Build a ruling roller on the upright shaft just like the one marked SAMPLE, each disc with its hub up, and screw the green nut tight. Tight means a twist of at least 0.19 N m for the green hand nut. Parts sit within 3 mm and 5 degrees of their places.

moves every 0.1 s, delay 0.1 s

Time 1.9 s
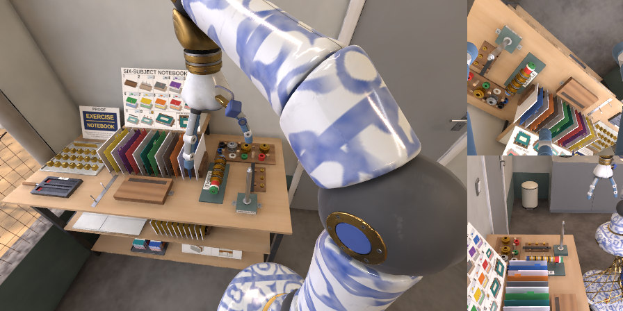C543 R486563331501600500400501494142t500418647i571541647m429541647e529533270

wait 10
B500498502
B499493507
B498485513
B497478520
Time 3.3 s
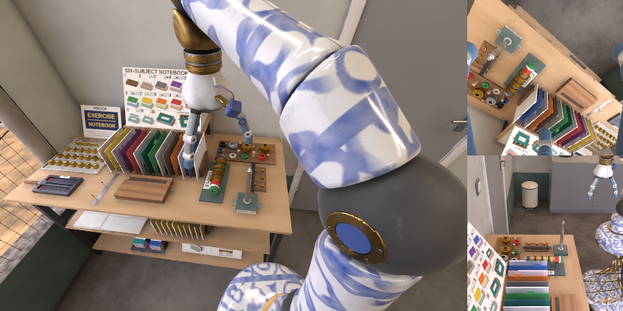C543 R486563331501600500400501494142t500418647i571541647m429541647e528533270

B496471527
B495464533
B494458538
B494453542
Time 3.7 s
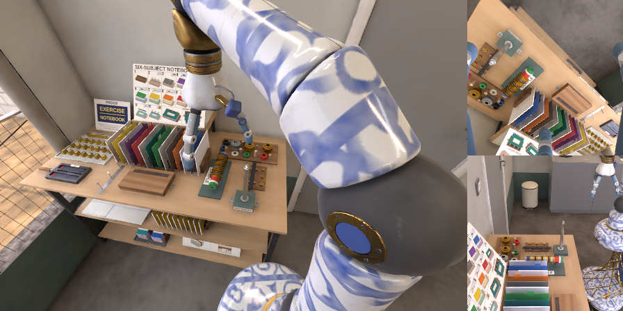C543 R486563331501600500400501494142t500418647i571541647m429541647e527533270

B494449546
B494446549
B494444551
B494442552
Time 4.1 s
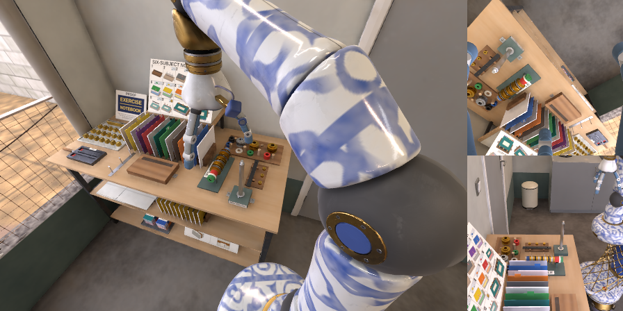C543 R486563331501600500400501494142t500418647i571541647m429541647e526533270

B494442552
B493443551
B493446549
B494449547
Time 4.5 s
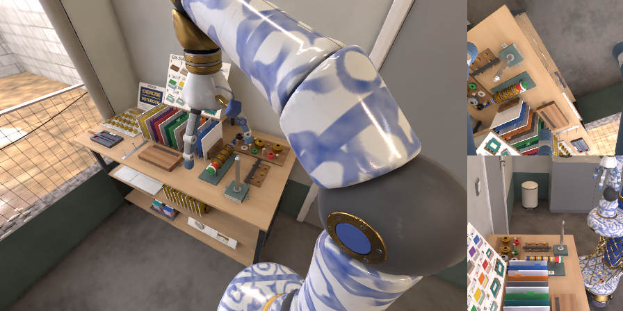C543 R486563331501600500400501494142t500418647i571541647m429541647e526533270

B495453543
B495458538
B495465532
B496471526
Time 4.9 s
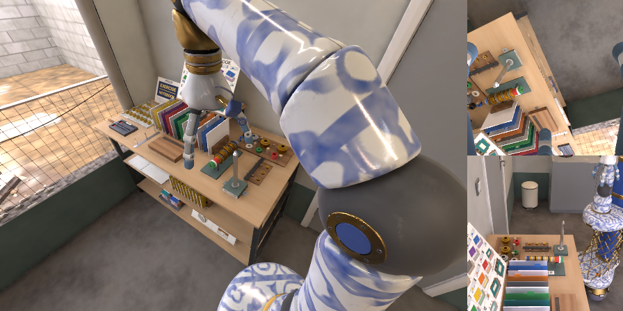C543 R486563331501600500400501494142t500418647i571541647m429541647e527533270

B497478520
B498485514
B499493507
B501495504
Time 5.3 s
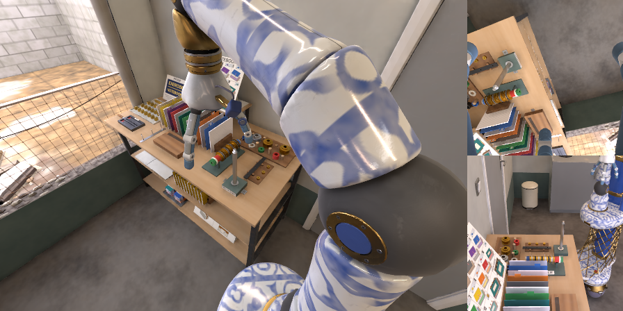C543 R486563331500600500400501494142t500418647i571541647m429541647e528533270

B504491508
B508484516
B512477524
B515470532
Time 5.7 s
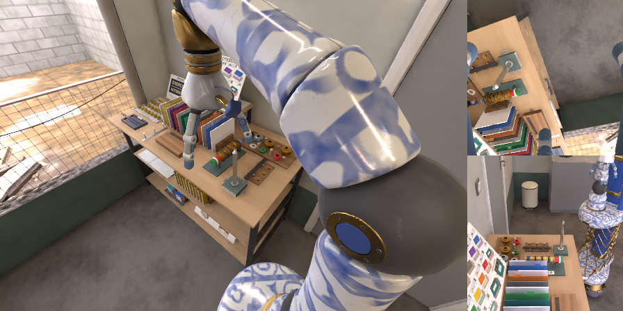C543 R486563331501600500400501494142t500418647i571541647m429541647e528533270

B519463539
B522456545
B525451551
B528446556
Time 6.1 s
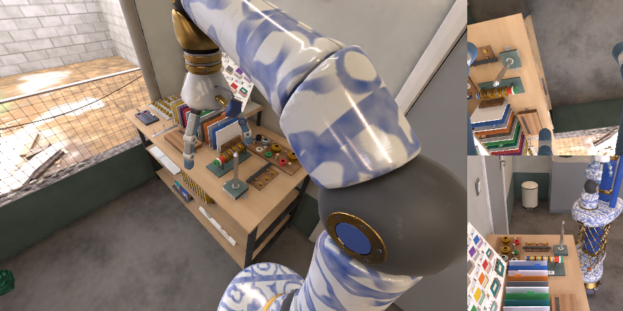C543 R486563331501600500400501494142t500418647i571541647m429541647e527533269

B531442560
B533439563
B534437566
B535435568
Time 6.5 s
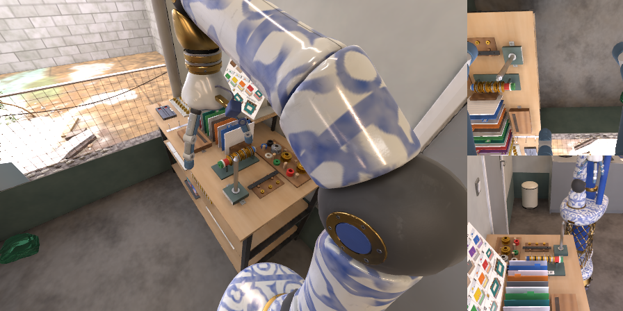C543 R486563331501600500400501494142t500418647i571541647m429541647e526533268

B535434569
B535435568
B534436567
B533438565
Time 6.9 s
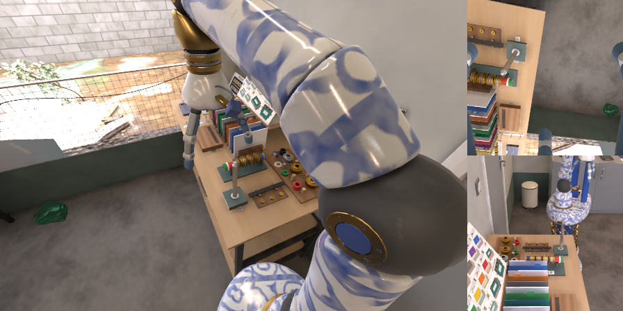C543 R486563331501600500400501494142t500418647i571541647m429541647e526533269

B532441562
B530444558
B527448553
B523454548
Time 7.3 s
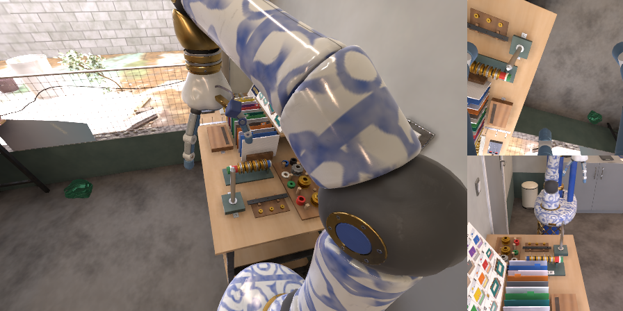C543 R486563331501600500400501494142t500418647i571541647m429541647e526533268

B520460542
B517466535
B514473528
B510480520
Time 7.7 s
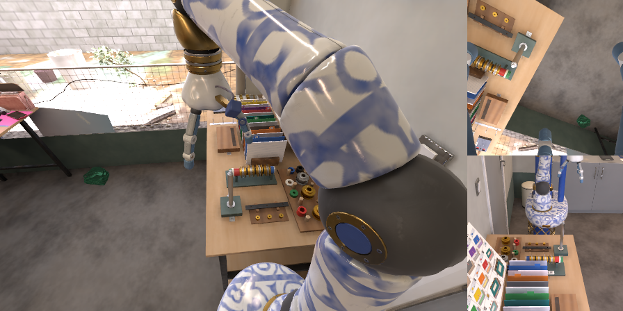C543 R486563331501600500400501494142t500418647i571541647m429541647e527533269

B506487512
hold
hold
hold
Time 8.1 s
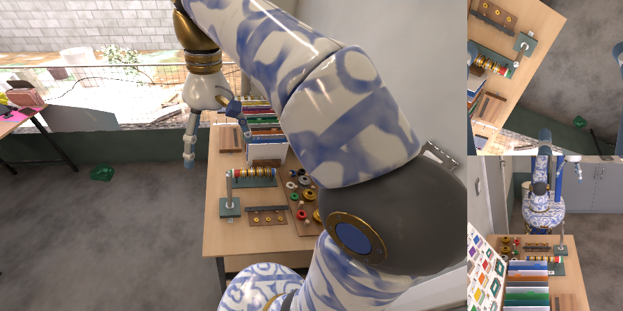C543 R486563331500600500400500494142t500418647i571541647m429541647e528533270

hold
R502501501
R507507506500503500500t500506500i495497500m505497500
R514515512500507500500t500512500i490494500m510494500
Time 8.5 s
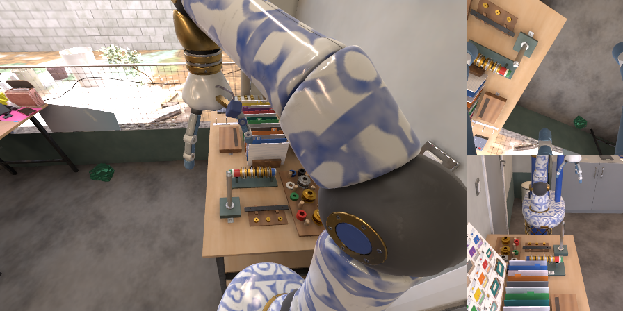C543 R486563331501600500400501494142t500418647i571541647m429541647e529533270

R521522519500511500500t500511500i490494500m510494500
R525527523501513500500t500509499i491495499m509495499
R527529525501514499500t500506500i491495500m509495500
R528530524501514499500t500505500i490495500m510495500
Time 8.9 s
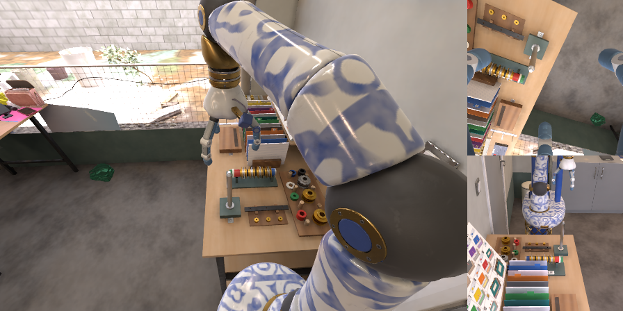C543 R495573339501600500401501510118t500432647i558533647m442533647e530533269

R528530524501514499500t500506500i490494500m510494500
R528529524501514500500t500507500i490494500m510494500
R527529524501513500500t500508500i490494500m510494500
R527529524501513499500t500508500i490494499m510494499
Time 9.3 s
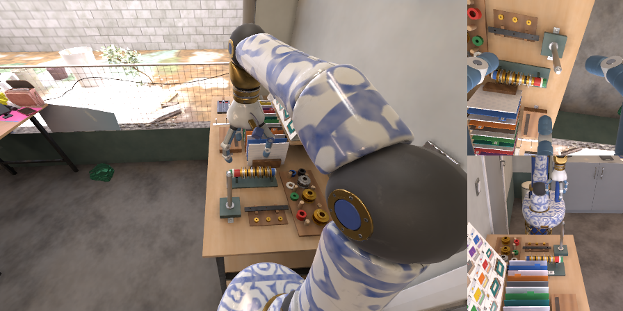C543 R506586349501600501405501530094t500440647i546526647m454526647e531533272

R527529524500514499500t500508500i490494495m510494495
R528529524500514499500t500508500i490494490m510494490
R528530524501514499500t500508500i489494487m511494487
R527529524501514499500t500511496i495497493m505497493
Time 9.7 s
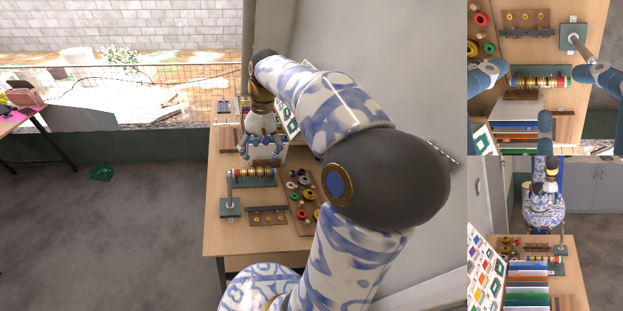C543 R518598359502600500412502548067t500450647i532519640m468519640e533534279

R527529524501514499500t500512491i496498495m504498495
R527529525501513499500t500512488i498499498m502499498
R527529524501513499500t500510492i499499499m501499499
R528529524501514499500t500509499i491495496m509495496
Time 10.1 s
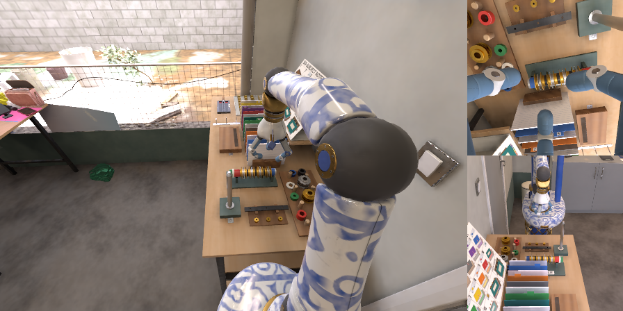C543 R529610370503600500424503564048t500466636i527516633m473516633e535537288

R528529524501514500500t500496503i499499500m501499500
R527530524501513500500t500498499
R527530525501513499500t500502496i497498499m503498499
R527529525501514499500t500512493i487493493m513493493
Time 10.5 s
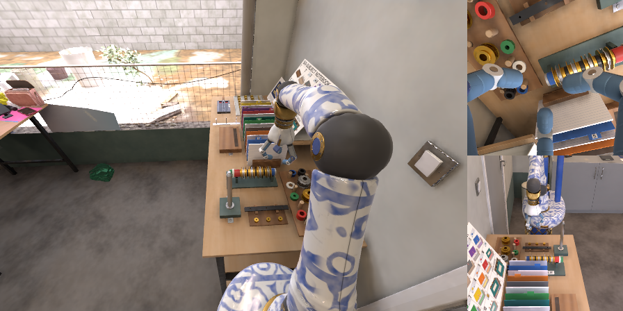C543 R540623380504600499438503578043t500467636i525514632m475514632e538542299

R527529525500514499500t500501498i500501500m500501500
R528529524500514499500t500498500i506504503m494504503
R528530524501513499500t500496501i509505504m491505504
R527529524501513499500
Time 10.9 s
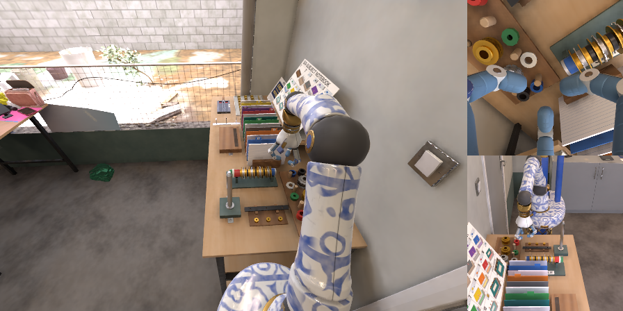C543 R552635390505600497455504589039t500471633i523514632m477514632e542550312

R527529525501514499500
R527530525501514499500
R527530524501514500500
R527530523501513500500
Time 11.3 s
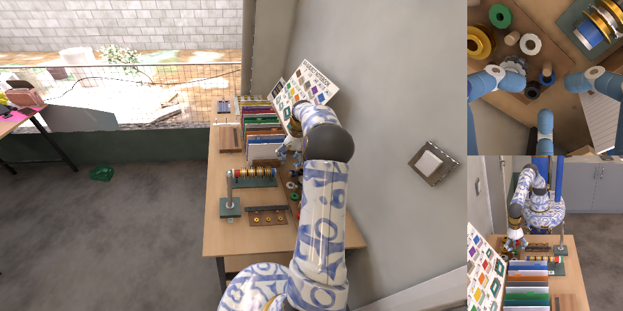C543 R563648400505600497473505596043t500470633i526515632m474515632e547562323

R523534521500511499500
R518537517500509499500
R511534511501506499500
R506527506
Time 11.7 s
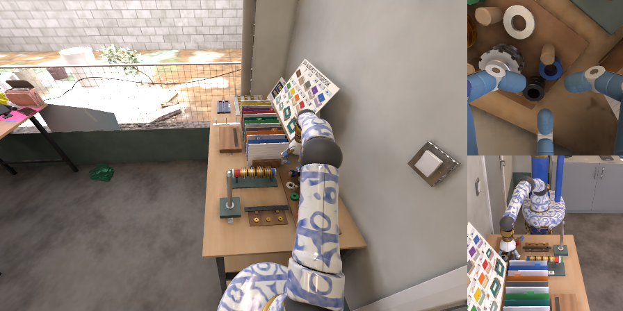C543 R572662408505600495488506599043t500470633i526515632m474515632e551578333

R501515502
hold
hold
hold
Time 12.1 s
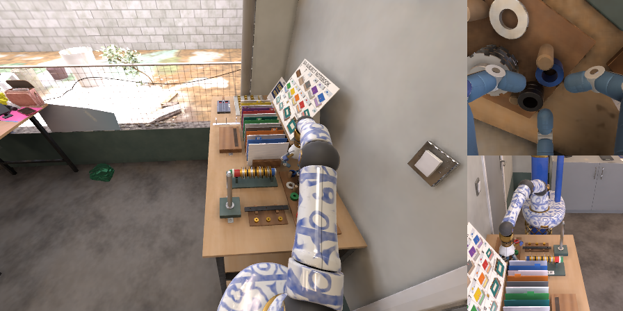C543 R573668409505600496489504599043t500470633i526515632m474515632e552582335

hold
hold
hold
R500499501
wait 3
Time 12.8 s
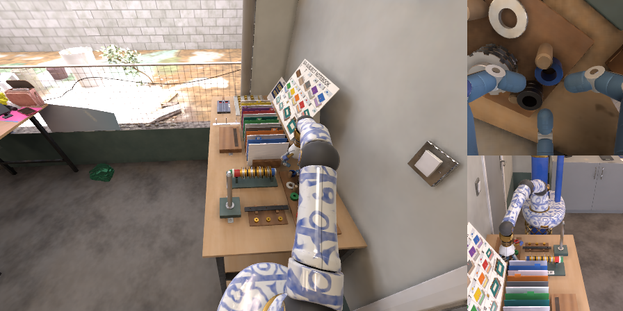C543 R573668409505600496489504599043t500470633i526515632m474515632e552582335

R497506500501501499500
R495513501502501498500
R496517501502500498500
R499517500
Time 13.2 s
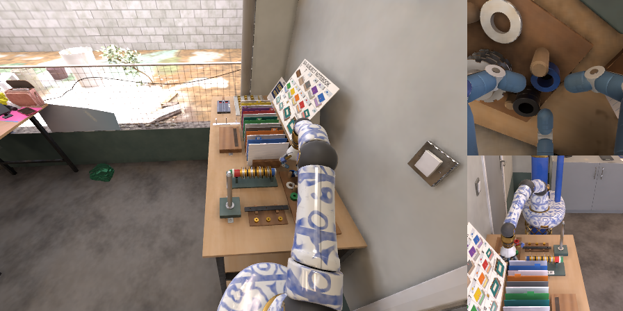C543 R571671409507600498490503599043t500470633i526515632m474515632e551582335

R500516499
R500515500
R500509500
hold
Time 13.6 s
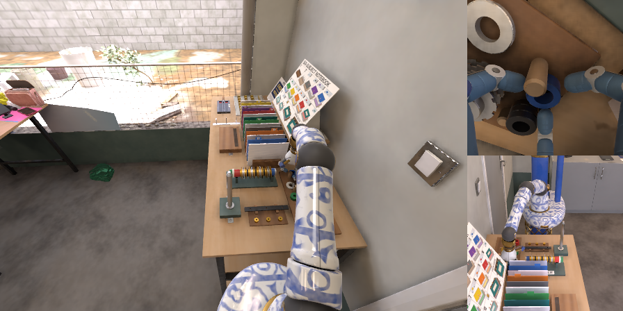C543 R571678409507600498489503599043t500470633i526515632m474515632e551584336

hold
R500500500i498499500m502499500
Rt500505500i493496500m507496500
Rt500509500i491495500m509495500
Rt500506500i496497500m504497500
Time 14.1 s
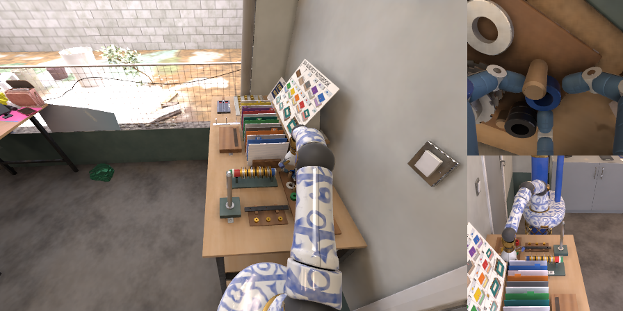C543 R571678409508600499489502599036t500473633i522513633m478513633e551585336

Rt500499500i496498500m499500500
Rt500502497i496498497m505496496
Rt500505496i492495495m510494494
Rt500506497m511494494
hold
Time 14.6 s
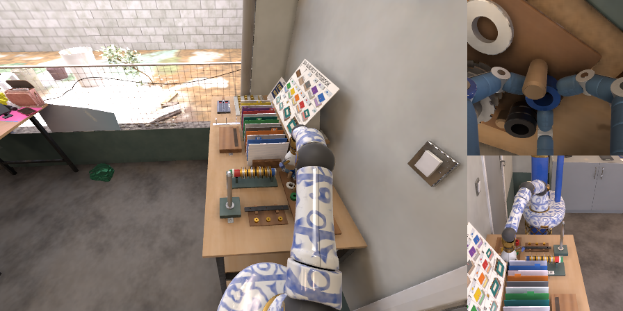C543 R571678409508600499489502599031t500475632i518511632m479512632e551585336

Rm509494495
Rt500506497i492496495
Rt500505497
Rt500506497i491496495m510493494
Rt500505498i493496496m508493495
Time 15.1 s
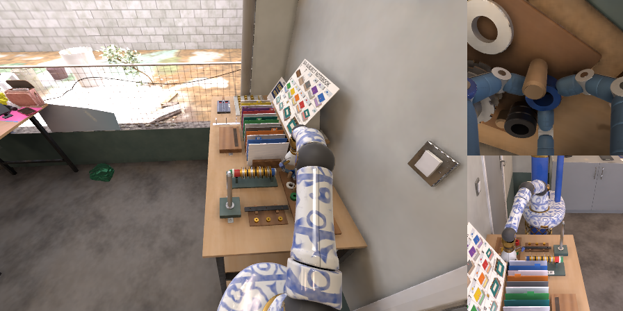C543 R571678409507600498489502599030t500476632i518510632m480512632e551585336

R500498500
R501491500
R502481501500499500500
R501465501500496500500
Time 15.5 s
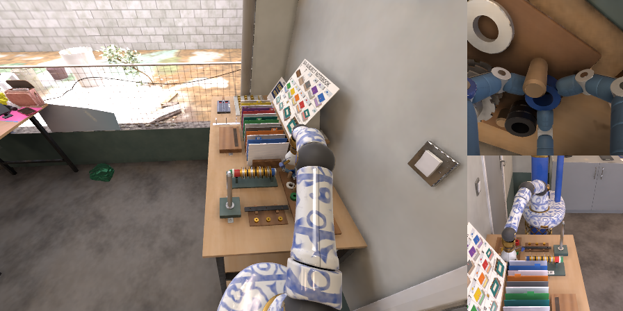C543 R571677409507600498489502599030t500475632i518510632m480512632e551584336

R499453500500493500500
R495446496500490500500t500506497i492496495m509493495
R490446493500487500500t500507496i491496494m510493494
R483449489500484501500t500508496i489495493m512492493
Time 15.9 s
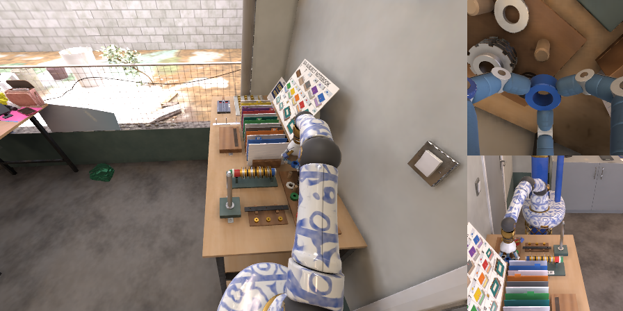C543 R571659409508600500480502598030t500475632i518510632m480512632e550576332

R477454486500482501500
R474461483499481501500
R472467483499480501500
R470473482499480502500
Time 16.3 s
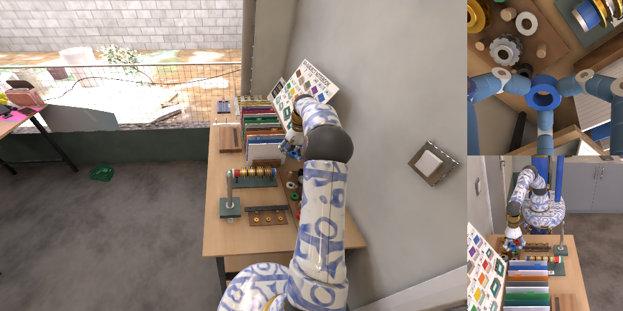C543 R563640404507600502457501590030t500476632i518510632m480512632e547562323

R469477481499480502500
R469478481499481501500
R469478481499481501500
R470478481499481501500
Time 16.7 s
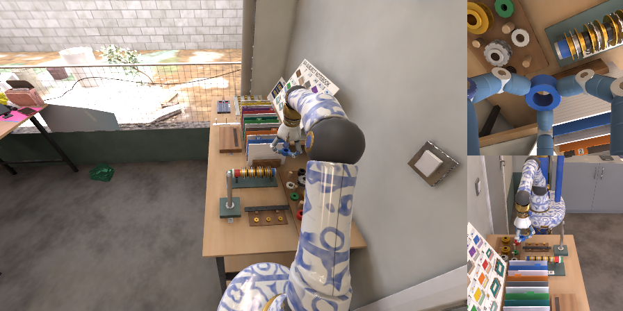C543 R550630396504600503433501574030t500476632i518510632m480512632e543553314

R470478481498480501500t500507497i490495494m511492494
R469479481498480501500t500508496i489494493m512491493
R469479481499481501500
R469478481499481501500t500507497i491496495m510493494
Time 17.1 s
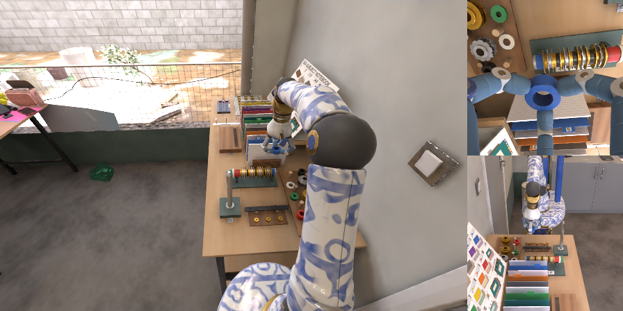C543 R537621388503600503415501552030t500475632i518510632m480511632e540546306

R469478481499481501500t500508496i489495493m511492493
R467479479498480501500t500507497i491496495m510493494
R463481477498481501500t500508496i489495493m511492493
R458484474498483501500t500507497i491496494m510492494
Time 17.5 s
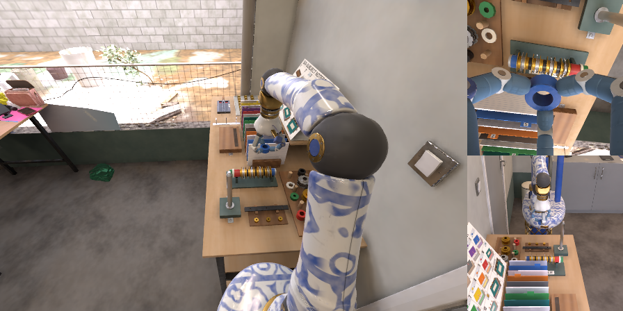C543 R524612380501600502404501527030t500475632i518510632m480511632e537542298

R454488472499485501500t500508496i489495493m511492493
R453494470499489501500t500507497i491495495m510492494
R455498472499493501500t500508496i489495493m511492493
R464502478499496500500
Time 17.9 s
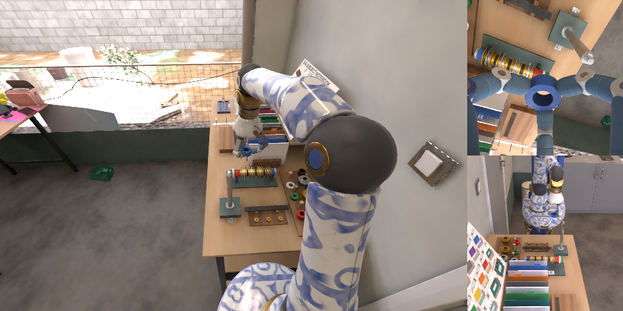C543 R506607368500600501400500505030t500475632i518510632m480511632e533538291

R475503485
R487502492t500507497i491495495m510492494
Rt500505497i493497495m508493495
hold
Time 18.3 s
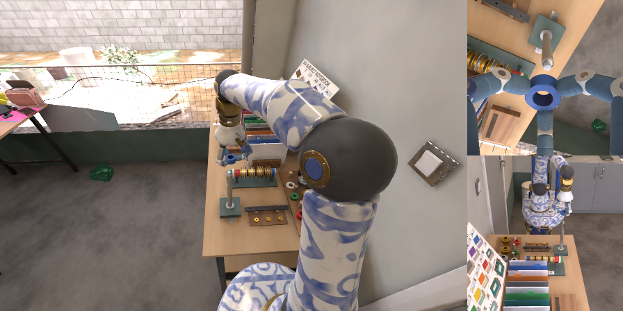C543 R494608361500600500400500502030t500475632i518510632m480511632e530537288

hold
Ri493497496m508494495
hold
R500502500
R500505500
